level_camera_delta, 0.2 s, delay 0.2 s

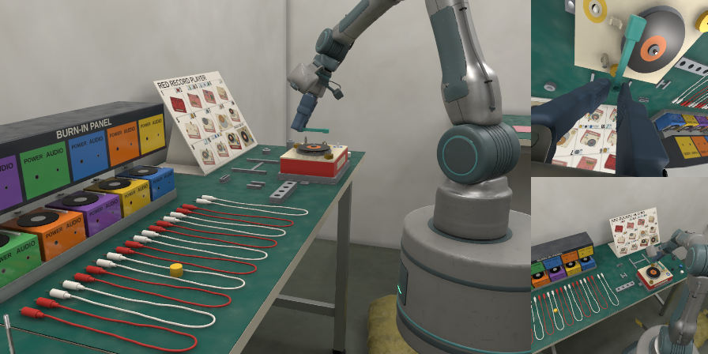R 91 251 1357, -40 91 -9, -26 -21 -94, 16. Base. Camera 382, 0 29 96, 100 1 0

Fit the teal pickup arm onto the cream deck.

R515502515500510500484 B500500500
